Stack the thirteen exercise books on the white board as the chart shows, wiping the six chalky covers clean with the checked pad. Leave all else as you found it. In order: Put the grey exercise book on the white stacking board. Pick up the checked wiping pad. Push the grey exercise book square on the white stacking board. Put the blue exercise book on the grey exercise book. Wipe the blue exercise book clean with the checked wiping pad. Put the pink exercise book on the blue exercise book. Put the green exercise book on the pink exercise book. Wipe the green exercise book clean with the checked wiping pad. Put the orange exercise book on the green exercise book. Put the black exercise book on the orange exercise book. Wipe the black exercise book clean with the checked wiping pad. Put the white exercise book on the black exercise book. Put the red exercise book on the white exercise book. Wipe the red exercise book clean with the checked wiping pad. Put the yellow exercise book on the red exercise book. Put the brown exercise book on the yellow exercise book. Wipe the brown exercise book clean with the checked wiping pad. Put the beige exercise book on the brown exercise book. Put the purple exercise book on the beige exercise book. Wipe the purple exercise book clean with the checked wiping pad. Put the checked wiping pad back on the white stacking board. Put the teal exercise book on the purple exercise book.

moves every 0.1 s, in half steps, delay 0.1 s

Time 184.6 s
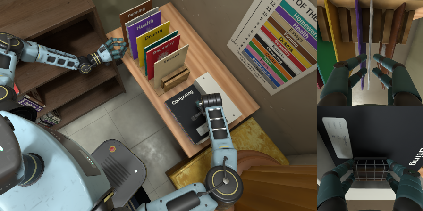C572 R567714314521596516440500580067t519459632i519542631m481542631r481459632e547632231 L462707398583500555445503583012t519515631i519486631m481486631r481514631e368649346

R466382467500484500500i497469494m499468494r499531494e506442475
R464384462500482500500i497469495m499468495r499531494
R460388459500480500500i497469495m499468495r499531494
R462392459498480499500i497469495m499468495r499531494
R464404462497482501500i497469495m499468495r499531494
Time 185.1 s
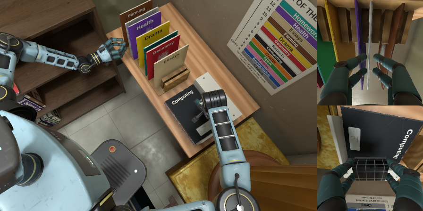C572 R561691309520596519432500573067t519459632i519542631m481542631r481459632e549620219 L461707398583500555445503583012t519515631i519486631m481486631r481514631e368649346

R470422468497486501500i497469494m499468494r499531494
R478444476499490502500i497469494m499468494r499531494
R486466483i497469495m499468495r499531494
R493482489i497469495m499468495r499531494
Ri497469495m499468495r499531494
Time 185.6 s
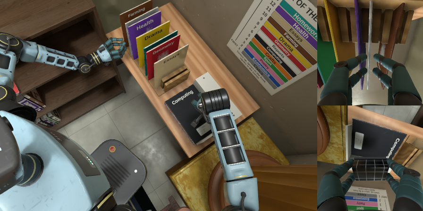C572 R555676304518596520425500567067t519459632i519542631m481542631r481459632e550616212 L461707398583500556445503583012t519515631i519486631m481486631r481514631e368649346

R500498494i497469494m499468494r499531494
Ri497469494m499468494r499531494
Ri497469494m499468494r499531494
Ri497469495m499468495r499531494
Ri497469495m498468495r499531494
Ri497469495m498468494r499531494 L500498494
Ri497469494m498468494r499531494
Ri497469494m498468494r499531494
Ri497469495m498468495r499531494
Ri497469495m498468495r499531494
Ri497469495m498468494r499531494
Ri497469494m498468494r499531494
Ri497469494m498468494r499531494 L503498497
Ri497469495m498468495r499531494 L519498506504504501500
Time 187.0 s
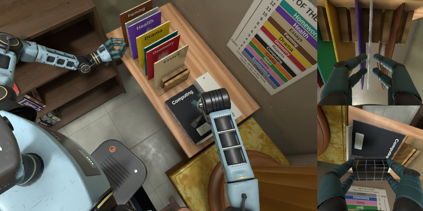C572 R554675303518596520425500566067t519459632i519542631m481542631r481459632e549615212 L461706398583500556444503583012t519515631i519486631m481486631r481514631e367649346

Ri497469495m498468495r499531494 L539498516505508504500
Ri497469495m498468494r499531494 L548498521
Ri497469494m498468494r499531494 L546498520t500494500i500505500m500505500r500495500e557512511
Ri497469494m498468494r499531494 L533498514
Ri497469495m498468495r499531494 L521498506t500494500i500505500m500505500
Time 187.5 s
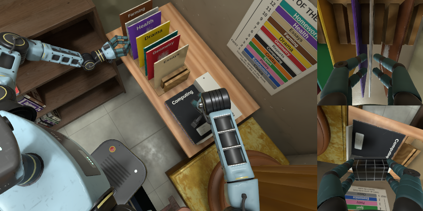C572 R554675303518596520425500566067t519459632i519542631m481542631r481459632e549615212 L469706402585500552448501585008t519512631i519488631m481488631r481512631e374650348

Ri497469495m498468495r499531494 L510500501t500499500i500505500m500505500r500495500
Ri497469495m498468494r499531494 Li500499500m500503500r500500499
Ri497469494m498468494r499531494 Lt500490495i500512494m500512494r500488494
Ri497469494m498468494r499531494 L503498497t500482491i500524486m500524486r500476486
Ri497469495m498468495r499531494 Lt500476486i500532478m500532478r500468479
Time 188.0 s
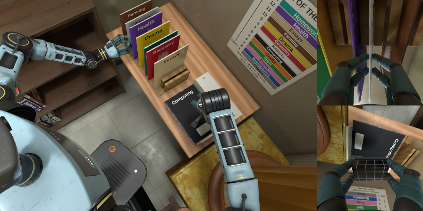C572 R554675303518596520425500566067t519459632i519542631m481542631r481459632e549615212 L470706403585500553447500585002t519510631i519491631m481491631r481510631e376650348

Ri497469495m498468495r499531494 L500498494t500478487i500531479
Ri497469495m498468494r499531494 L491494489r500470480
Ri497469495m498468494r499531494 L477490478
Ri497469495m498468495r499531494 L454486465
Ri497469495m498468495r499531494 L432484450
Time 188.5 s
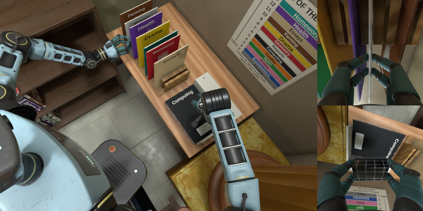C572 R554675303517596520425500566067t519459632i519542631m481542631r481459632e550615212 L469706402585500553447500585000t519508630i519492630m481492631r481508630e374650348

Ri497469495m498468495r499531494 L409486436501498498500
Ri497469495m498468494r499531494 L393488425
Ri497469495m498468494r499531494 L385488418499498497500
Ri497469494m498468494r499531494 L380488415499498497500
Ri497469495m498468495r499531494 L381488411499498497500
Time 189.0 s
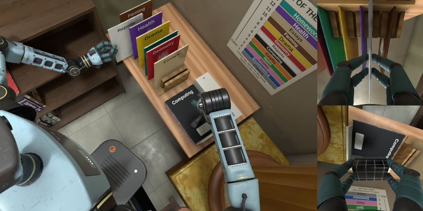C572 R554675303518596520425500566067t519459632i519542631m481542631r481459632e550615212 L447703388584501554446501584000t519508630i519492630m481492631r481508630e355642341

Ri497469495m498468495r499531494 L388490407499498496500
Ri497469495m498468494r499531494 L415492401492498491500
Ri497469495m498468494r499531494 L453494394485500487500
Ri497469495m498468494r499531494 L501496387476502482500
Ri497469495m498468495r499531494 L541496381469504478500
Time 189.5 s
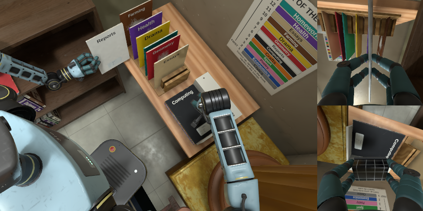C572 R554675303518596520425500566067t519459632i519542631m481542631r481459632e550615212 L432701371583501555445508583000t519508630i519492630m481492631r481508630e345636334

Ri497469495m498468495r499531494 L567498376464506474500
Ri497469495m498468495r499531494 L579500374462506474500e547552529
Ri497469495m498468494r499531494 L581500372460508473500t500480489m500531478e558560530
Ri497469495m498468494r499531494 L583498373460508473500e566566529
Ri497469495m498468494r499531494 L581498372460508473500e570570524
